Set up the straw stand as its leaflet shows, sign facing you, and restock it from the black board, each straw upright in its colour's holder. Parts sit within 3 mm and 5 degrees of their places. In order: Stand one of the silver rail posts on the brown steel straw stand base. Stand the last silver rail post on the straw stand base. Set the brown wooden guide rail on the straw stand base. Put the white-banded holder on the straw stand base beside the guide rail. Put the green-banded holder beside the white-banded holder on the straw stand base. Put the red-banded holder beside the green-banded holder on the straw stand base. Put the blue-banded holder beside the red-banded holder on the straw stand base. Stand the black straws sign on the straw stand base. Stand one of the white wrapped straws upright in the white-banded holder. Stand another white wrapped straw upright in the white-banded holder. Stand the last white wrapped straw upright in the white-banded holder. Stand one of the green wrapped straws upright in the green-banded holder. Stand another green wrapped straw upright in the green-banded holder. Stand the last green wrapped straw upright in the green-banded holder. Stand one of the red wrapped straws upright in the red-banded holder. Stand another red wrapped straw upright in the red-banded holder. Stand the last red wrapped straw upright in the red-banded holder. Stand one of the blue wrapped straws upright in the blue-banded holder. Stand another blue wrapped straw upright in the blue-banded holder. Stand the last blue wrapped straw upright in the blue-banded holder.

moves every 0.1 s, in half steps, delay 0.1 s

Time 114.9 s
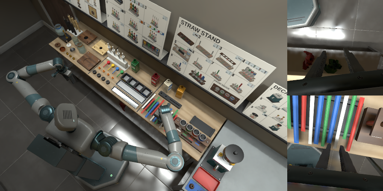C563 R532861366497600497578500438028e543791283 L333855465500600500411500546055e253798436

hold
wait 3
R498498499
R496498501
hold
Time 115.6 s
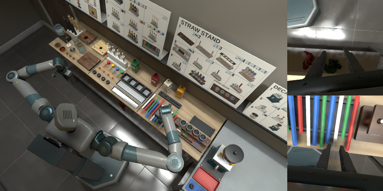C563 R532861366498600498576500435028e543792283 L333855465500600500411500546055e253798436

hold
hold
hold
R499520496500500500490
R497540495
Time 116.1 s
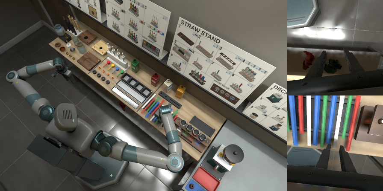C563 R532861366498600498576500435028e543791283 L333855465500600500411500546055e253798436

R497548495
R497544495
R499538498500500500500
R499532498
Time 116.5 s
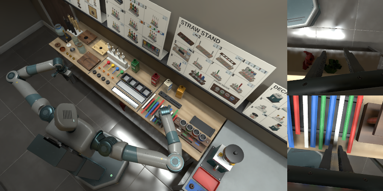C563 R532867365498600497576500435018e543793283 L333855465500600500411500546055e253798436

R499522498
R499512498500500500482
hold
hold
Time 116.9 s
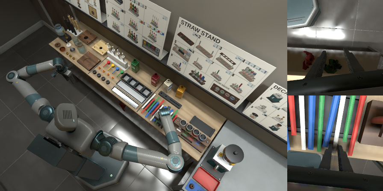C563 R531871365498600497576500435012e544794283 L333855465500600500411500546055e253798436

hold
R498494499
R500470500501502502500
R502438501505506506500
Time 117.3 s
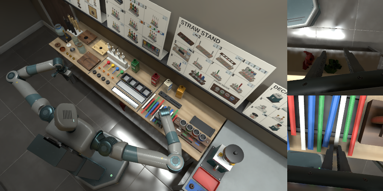C563 R531871365497600497576500435011e544794283 L333855465500600500411500546055e253798436

R510406501514522523500
R519388500523538541500
R529380501531550555500
R535380502537558564500
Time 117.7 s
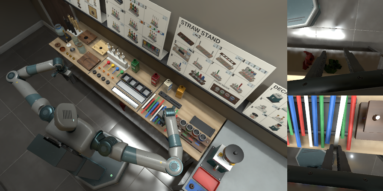C563 R533858365485599506567514427011e542795278 L333856465500600500411500546055e253798436

R539382503538562566500
R541386502538564568500
R546388501535564569500
R548388502535564571500
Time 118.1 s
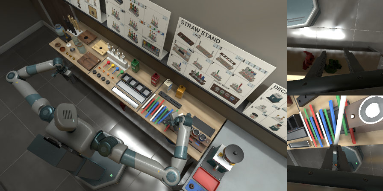C563 R539840366459585534529548417011e538801267 L333855465500600500411500546055e253798436

R550390501535564571500e473548452
R553392497533566571500e470554449
R554396495532566573500
R555398492532566573500
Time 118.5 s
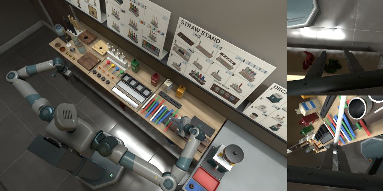C563 R547823366449558564479564426011e534808258 L333855465500600500411500546055e253798436

R555402490530564574500
R558406486530564574500
R560412483527564575500e450562445
R563422479525564575500
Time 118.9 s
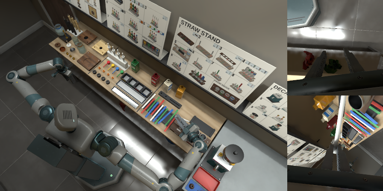C563 R556808365459527587433556451011e528817250 L333855465500600500411500546055e253797436

R561434477523564576500
R561448477521562575500
R559464485519560575500e445524446
R556480496515554567500e454508452
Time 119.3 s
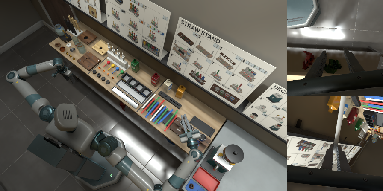C563 R566799362486504599404526485011e519825241 L333855465500600500411500546055e253798436

R540492512511538547500
R522498523
R508500523
hold
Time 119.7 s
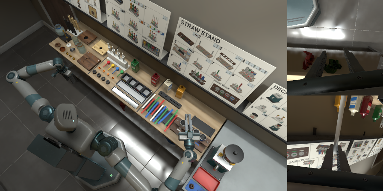C563 R572797363505497600400501505011e514825236 L333855465500600500411500546055e253798436

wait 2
R498498499500500500500
hold
R498500499
R499504498
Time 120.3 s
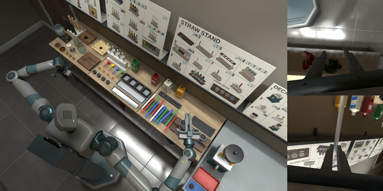C563 R573797365506497600400500506011e515825236 L333855465500600500411500546055e254798436

R497508497
R497510497
R498512499
R498512499
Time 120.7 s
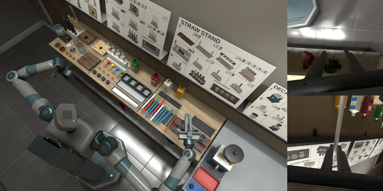C563 R572799365506497600400500506011e515825236 L333855465500600500411500546055e253798436

R498512499
R498514499
R498514499
R499514498
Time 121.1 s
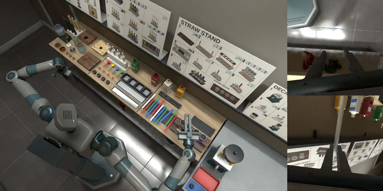C563 R572801365506497600400500506011e514826236 L333855465500600500411500546055e253798436

R499512498
hold
hold
hold
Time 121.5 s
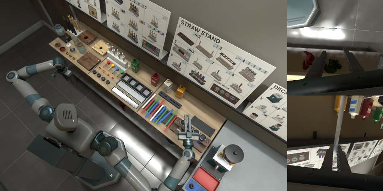C563 R573803365506497600400500506011e514827236 L333855465500600500411500546055e253798436

R498500499
hold
hold
R497522503498500501500e498512501
R498548508496500501500
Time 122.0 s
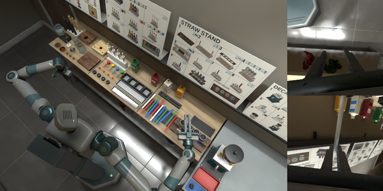C563 R573804365506497600400500506011e514827236 L333855465500600500411500546055e253798436

R499578516491500501500
R500598521489500501500
R498602520489500501500e502514507
R497596516489502501500e500516506
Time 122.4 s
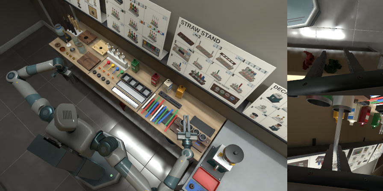C563 R573816368506501600400500506011e514829237 L333855465500600500411500546055e253797436

R499578510
R500560506494500500500
R499538504496500501500
hold
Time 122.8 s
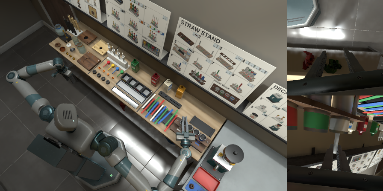C563 R573828370507505600400500507011e514832238 L333855465500600500411500546055e253798436

hold
hold
hold
R498498499500500500512
hold
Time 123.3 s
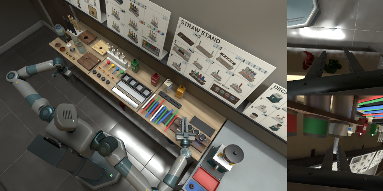C563 R573830370507506600400499507011e514832238 L333855465500600500411500546055e253798436

hold
hold
R497492495
R498466479
R495438463501498496500
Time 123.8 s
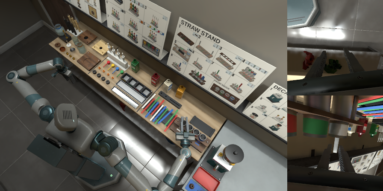C563 R573830370507506600400499507023e514832238 L333855465500600500411500546055e253798436

R483416461507486483500e494502494
R468410474514472467500e509524519
R454420499522456448500e532542552
R446436521527446433500e552538576
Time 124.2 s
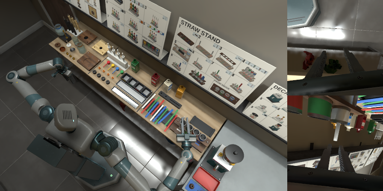C563 R571819365502503600400506501023e513831236 L333855465500600500411500546055e253798436

R439450536532440424500e569512588
R435458541533438420505e579460583
R433464540533438418500e584402574
R436468539533440418500e586356574
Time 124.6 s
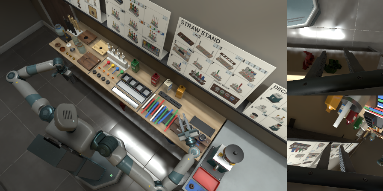C563 R562811369471494595413543476028e522834248 L333855465500600500411500546055e254798436

R438474540534442416500e583334584
R439480542535442419500e574338600
R439488544537440419500e566358614
R440498547538438422500e558386626
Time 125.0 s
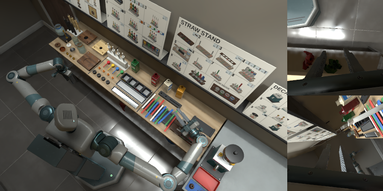C563 R553807376440499580451580464028e535812260 L333855465500600500411500546055e254798436

R440510545542436423500e547410634
R442522547546434426500
R442534547549432427500
R446542548548432431500
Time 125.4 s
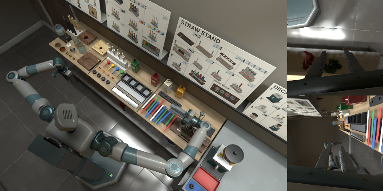C563 R544808383420514558500597476028e543795279 L333855465500600500411500546055e253798436

R447546544549430435500
R451552544550430438500
R452556542552428440500
R456560541551426442500e499470613
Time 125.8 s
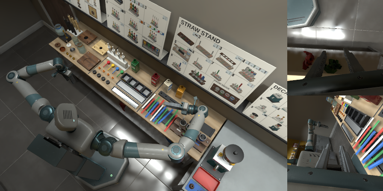C563 R536815390411534532538592509028e546789299 L333855465500600500411500546055e253798436

R458562542552424445500e495472605
R461562540552422447500e492474596
R462564543553422449500e490480587
R464564543553420451500e488482580
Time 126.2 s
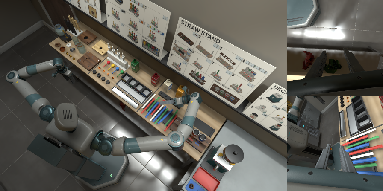C563 R529825397417554509551570550028e546784315 L333855465500600500411500546055e253797436

R467564546552418453500
R470562549551416457500
R473562554548414458500
R478562560545412461500
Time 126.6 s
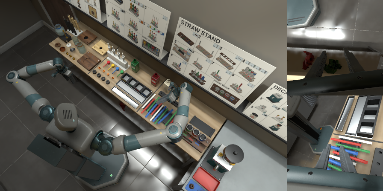C563 R524835404433574494535539585028e544782327 L333855465500600500411500546055e253798436

R482562568543410463500e477492583
R484562573542408465500e474492584
R487560578540406466500
R489562583537404467500
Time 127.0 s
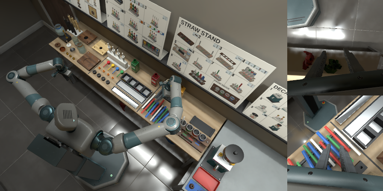C563 R521845415455588486494513599028e541781339 L333855465500600500411500546055e253797436

R493560590533404468500
R497558593530406471500
R500550584525418474500
R500540567520434481500e474510557
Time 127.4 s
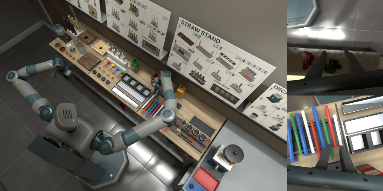C563 R520855428478596485446501584028e536782353 L333856465500600500411500546055e253798436

R500524542512458487500
R500512521
hold
R500500500502498499500
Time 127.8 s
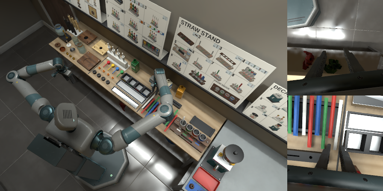C563 R520860437490599489424500565028e533783360 L333856465500600500411500546055e253798436

hold
hold
R499514496502502501492
R498532493
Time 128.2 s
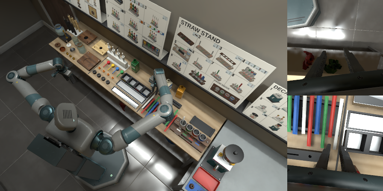C563 R520860437491599489424500565028e533783360 L333856465500600500411500546055e253798436

R498546493
R498550493
R499546496
R499538496
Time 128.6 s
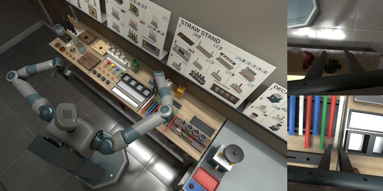C563 R519866437491599490424500565020e534786359 L333856465500600500411500546055e253798436

R499524496
R499512496500500500480
hold
R501500498
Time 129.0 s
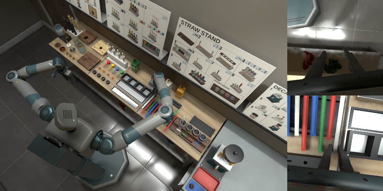C563 R519871436491599490424500565020e534789360 L333856465500600500411500546055e253798436

hold
R501494498
R501470496500502500500
R502442488497510503500
R503418461490532512500e507462471
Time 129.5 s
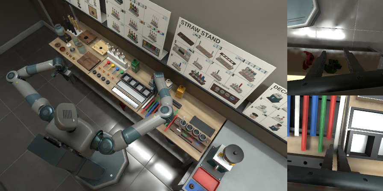C563 R519871436491599490424500565011e534788360 L333856465500600500411500546055e253798436

R506408431483556520500
R510410407477576528500
R511414397473588534500
R513420395467592538500
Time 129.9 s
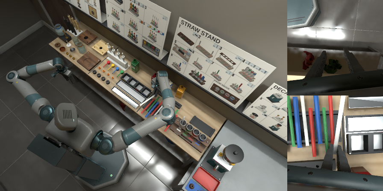C563 R520858429480597487442499581011e537783352 L333856465500600500411500546055e253798436

R516422400465594540500
R518422405461592540500e526502414
R522422413458590542500e521502417
R527422418455586545500e518508426
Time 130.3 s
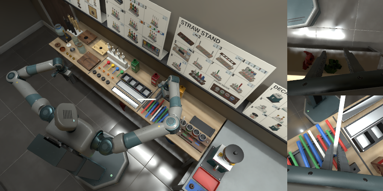C563 R522846413454588487488508599011e542783337 L333855465500600500411500546055e253798436

R529424425454584547500e516510427
R534422431451580550500
R536422436449578551500
R540420439446576553500
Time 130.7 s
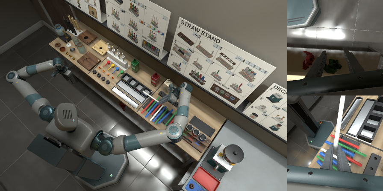C563 R527834401430572495528533590011e545783324 L333855465500600500411500546055e253798436

R540424443449570551500
R529444459463550539500
R516466476478528523500
hold
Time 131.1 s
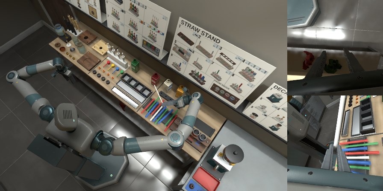C563 R533823392414551509545564562011e546786314 L333855465500600500411500546055e253798436

hold
hold
hold
R514476481485522516500
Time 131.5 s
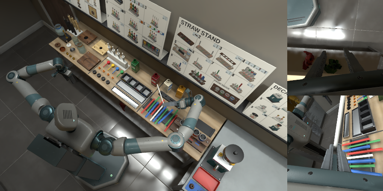C563 R534821391413547511545569557011e546787312 L333856465500600500411500546055e253798436

R527454466469544534500
R540440452455562551500
R546438445452566561500e494522396
R548444444452566567500e492530389
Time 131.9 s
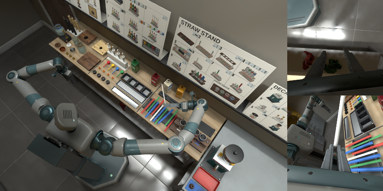C563 R537816388410538521543581540011e546788305 L333856465500600500411500546055e253798436

R550448446454566570500
R550454446455564572500
R552458445456562575500
R554462445456562576500
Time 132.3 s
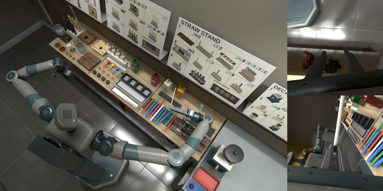C563 R545808380413514547519598505011e544794286 L333855465500600500411500546055e253797436

R555462444458560577500
R557466444458560577500
R557468442457560579500
R558470440457560579500e423576374
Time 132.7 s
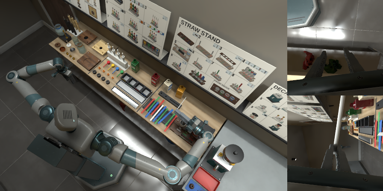C563 R553802371431496573476595482011e537804264 L333855465500600500411500546055e253797436

R558474440459560580500e420562384
R558476438459560580500e416546391
R556480440459558580500
R549484442460556582500
